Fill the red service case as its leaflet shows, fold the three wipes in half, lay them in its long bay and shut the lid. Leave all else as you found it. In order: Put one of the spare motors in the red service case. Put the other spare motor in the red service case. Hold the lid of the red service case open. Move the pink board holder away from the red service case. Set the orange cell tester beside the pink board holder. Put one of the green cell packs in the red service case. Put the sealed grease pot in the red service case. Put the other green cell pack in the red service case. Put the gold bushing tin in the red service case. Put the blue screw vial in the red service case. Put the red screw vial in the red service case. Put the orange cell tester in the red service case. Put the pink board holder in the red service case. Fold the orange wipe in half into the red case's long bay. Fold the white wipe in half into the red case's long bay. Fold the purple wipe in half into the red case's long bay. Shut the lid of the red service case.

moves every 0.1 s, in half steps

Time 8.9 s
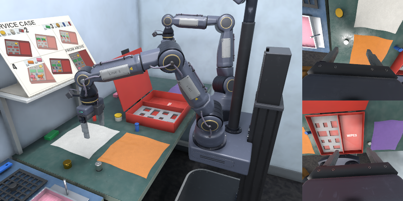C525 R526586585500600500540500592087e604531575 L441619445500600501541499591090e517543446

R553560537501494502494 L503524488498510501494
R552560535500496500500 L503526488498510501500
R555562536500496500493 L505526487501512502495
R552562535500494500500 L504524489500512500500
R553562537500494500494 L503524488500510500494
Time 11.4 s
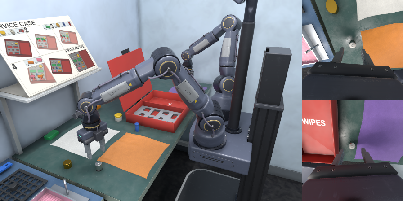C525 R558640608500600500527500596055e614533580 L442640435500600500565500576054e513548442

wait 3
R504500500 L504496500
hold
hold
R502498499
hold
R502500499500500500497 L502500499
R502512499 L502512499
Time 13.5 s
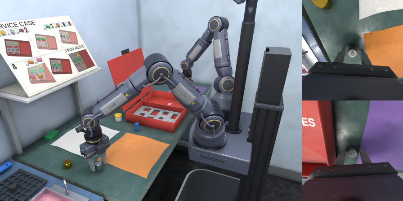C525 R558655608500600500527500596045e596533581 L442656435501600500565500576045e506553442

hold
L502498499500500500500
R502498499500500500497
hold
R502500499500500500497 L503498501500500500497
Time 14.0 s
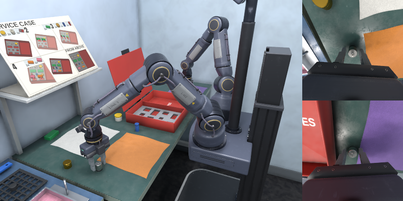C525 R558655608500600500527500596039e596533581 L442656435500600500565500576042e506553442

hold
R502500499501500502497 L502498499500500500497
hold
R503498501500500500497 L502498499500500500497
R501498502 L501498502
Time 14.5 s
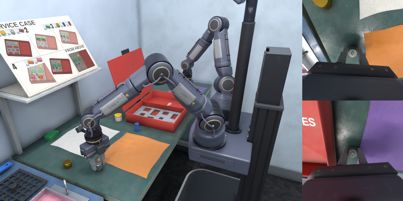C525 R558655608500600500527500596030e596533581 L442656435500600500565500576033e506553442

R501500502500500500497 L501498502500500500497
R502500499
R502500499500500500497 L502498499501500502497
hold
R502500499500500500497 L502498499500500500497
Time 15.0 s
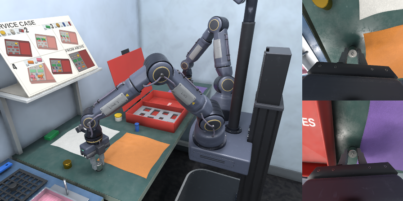C525 R558655608500600500527500596027e596533581 L442656435500600500565500576028e507553442

R502500499500500500497
R502500499500500500497 L503498501500500500497
L503498501500500500497
L502498499500500500497
R502500499500500500497 L500498500
L502498499500500500497
hold
L502494499
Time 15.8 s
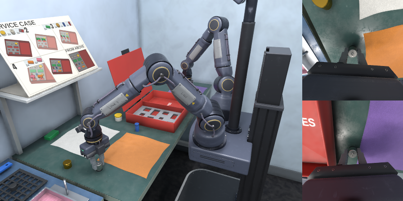C525 R558655608500600500527500596027e596533581 L442656435500600500565500576027e506553442

L503476501500504500500
L501454502501510502500
L504436509499516503500
L509432518498520501500
R503500501 L514444538500524500500
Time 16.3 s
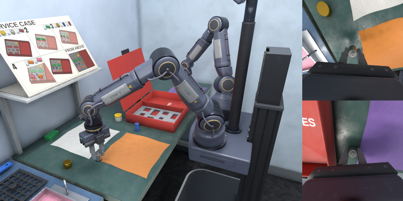C525 R558655608500600500527500596027e596533581 L443643437499600500574501567027e512548442

L520462555500526500500
L526478572500526500500
L530484581500526500500
L531486583500526500500
L529486584500528500500
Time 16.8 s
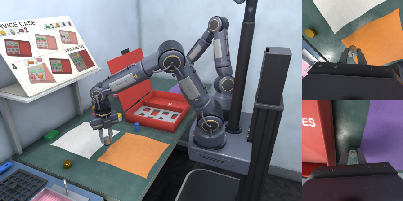C525 R558655608500600500527500596027e596533581 L450638457499600500588501547027e518543445

L528488582499528498500
L530488581500526500500
L530488581500526500500
L531488583502526499500
L529488584502528499500
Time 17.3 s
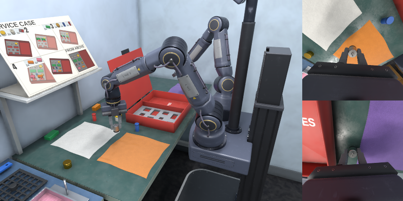C525 R558655608500600500527500596027e596533581 L457635479500600500597500524027e521541449

L528488582500528500500
L529486584500526500500
L531488583500526500500
L530488581500526500500
L531490583500528500500
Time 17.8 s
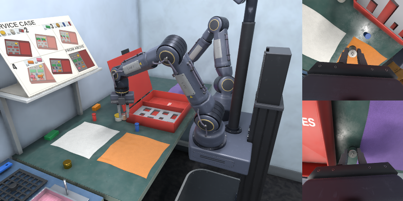C525 R558655608500600500527500596027e596533581 L464632501499600500600501499027e520540455

L530490581502524499500
L531494583502522499500
L531496583500518500500
L533500582500518500500
L532504576500516500500
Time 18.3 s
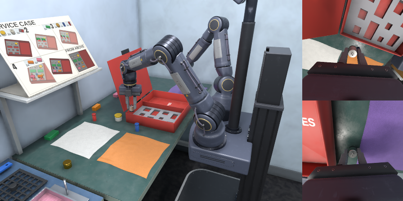C525 R558655608500600500527500596027e596533581 L472631523500600500598500481027e517542465

L529510570500514500500
L526524559502512499500
L517542540503508501500
L510558520
L503562507
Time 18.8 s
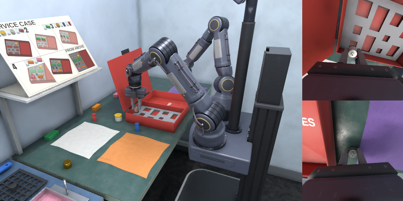C525 R558655608500600500527500596027e596533581 L477642534500600500596500473027e513545474

L502552499500500500500
L501534497
L501516497
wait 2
L502498499
hold
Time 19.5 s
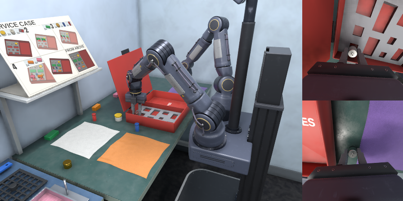C525 R558655608500600500527500596027e596533581 L477648534500600500596500473027e510548477

L502502499
L503506496
L505508496500502500500
L503508496
L502508499
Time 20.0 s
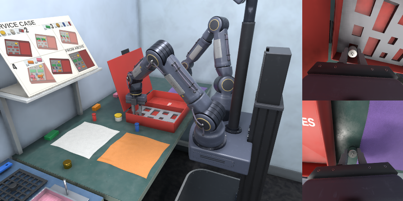C525 R558655608500600500527500596027e596533581 L477650534500600500596500472027e509548477

L502508499
L502508499
L502506499
L502506499
L502506499
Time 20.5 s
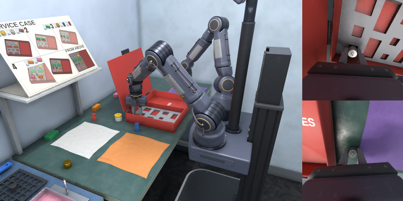C525 R558655608500600500527500596027e596533581 L477653534500600500596500472027e509549478

L501508497
L501506497
L502506499
L502506499
L500506500
L502498499
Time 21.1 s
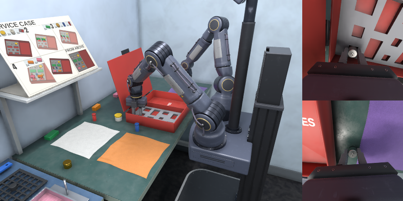C525 R558655608500600500527500596027e596533581 L477654534500600500596500472027e508550478

hold
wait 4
L499498498500500500513
hold
hold
hold
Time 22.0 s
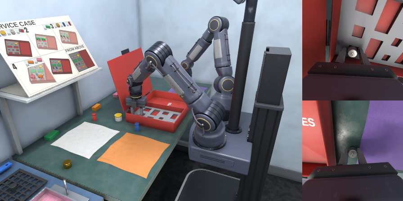C525 R558655608500600500527500596027e596533581 L477654534500600500596500472040e508550478

hold
hold
R502476499 L502478499
R502452499 L504454500
R501430497 L504432500
R496420495 L501422497
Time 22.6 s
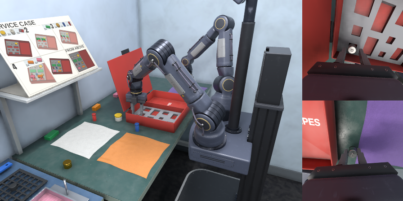C525 R558647608500600500527500596027e606532580 L478646534500600500596500472040e511547476

R485426487 L496432491505500497500
R473442475 L493448481513502494500
R455464462 L488468470522504491500
R441482451 L487482464528506489500
R433492444 L484488461530506488500
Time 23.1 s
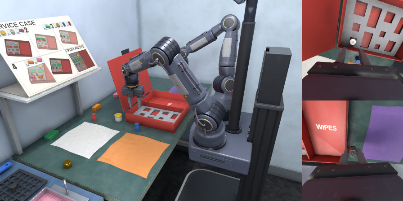C525 R549634600500600500527500596027e611532579 L475634529506599514595499470040e514543463

R432496442 L485488460530506488500
R432496442 L485486460531506490500
R429498441 L485486460531508490500
R429498441 L485486460530508488500
R430498443 L486486462530506488500
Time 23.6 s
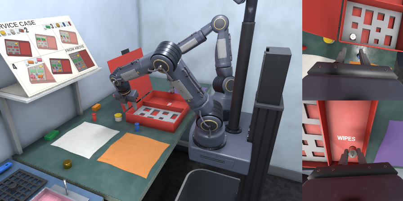C525 R530634585500600500527500596027e594531573 L471631519518590539593498463040e514545448

R430496443e437504466 L486484462531506490500
R433496444e440508462 L486484462529506491500
R433496444 L487484464526506490500
R431498444 L489486468524506490500
R431498444 L490490476519504493500
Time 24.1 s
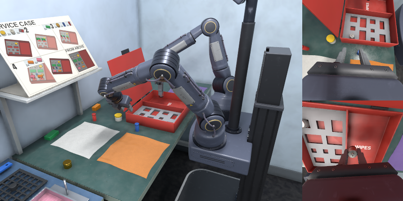C525 R511633570500600500527500596027e578534564 L467627509528575560591499458040e512549439

R434498445 L495492485513502496500
R433498444
R430498443 L503498496
R431498444
R437504448
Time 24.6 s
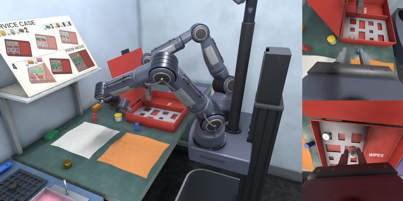C525 R493633555500600500527500596027e563540555 L466626507530571564590500457040e511551437

R448518456
R463534469
R478552482
R492562493
R500554500
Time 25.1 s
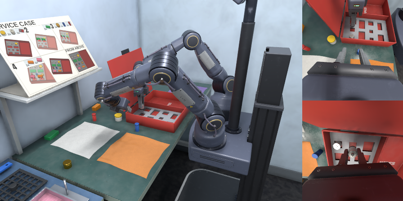C525 R483644547500600500527500596027e552548551 L466626507530571564590500457040e512551437

R503534501
R503516501
hold
hold
R503498501
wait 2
R503500501
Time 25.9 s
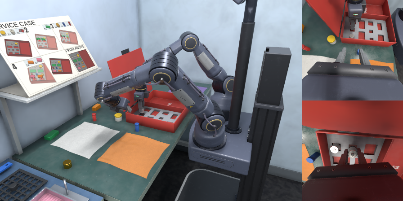C525 R483649548500600500527500596027e551549550 L466626507530571564590500457040e512551437

R503504501
R504508503
R503508501
R503506501
R503506501
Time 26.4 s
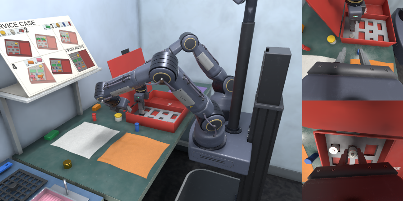C525 R484651548500600500527500596027e550550550 L466626507530571564590500457040e512551437

R503506501
R503506501
R503506501
R503506501
R503506501
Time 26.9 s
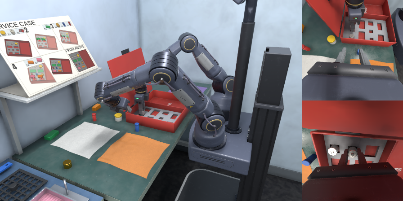C525 R484653548500600500527500596027e549551550 L466626507530571564590500457040e512551437

R503506501
R503508501
R502508499
R503498501
hold
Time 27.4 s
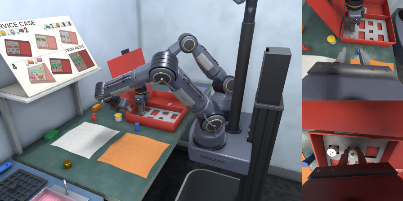C525 R484654548500600500527500596027e549551550 L466626507530571564590500457040e511551437

hold
hold
hold
hold
R502498499500500500511
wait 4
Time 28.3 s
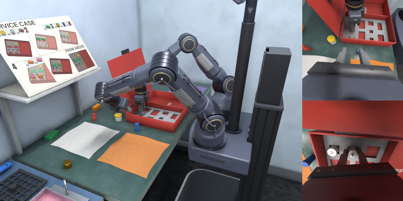C525 R484654548500600500527500596038e549551550 L466626507530571564590500457040e512551437

hold
hold
hold
R502474504
R503448505500500500503
R506426508
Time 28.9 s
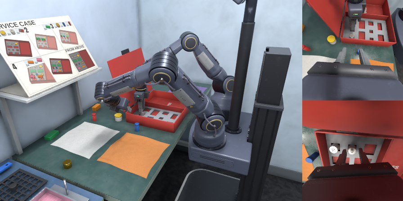C525 R484647548500600500527500596038e551549551 L466626507530571564590500457040e512551437

R510422517501500502507
R518440542
R529468566498502501505
R536490585499506498500
R541498594500506500505
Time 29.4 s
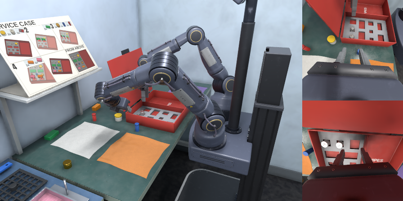C525 R490637563500600500530500596055e559543558 L466626507530571564590500457040e511551437

R542500595500504500500
R541500594500504500505
R541500598500504500500
R542500595500504500505
R542500595500506500500
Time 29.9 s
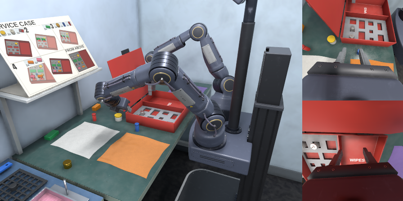C525 R500637588499600500533501594065e567540570 L466626507530571564590500457040e511551437

R542500595500506500504
R542498597
R542500595502504499505e512504530
R541500594502506499500e509506527
R540500592500504500505e507508532
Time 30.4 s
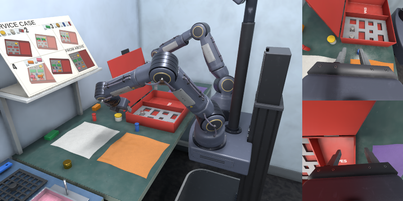C525 R511637613500600500537500593079e571541579 L466626507530571564590500457040e512551437

R542500597500504500500
R542500595500504500505
R542500595500506500500
R541498594501506502504
R536500585
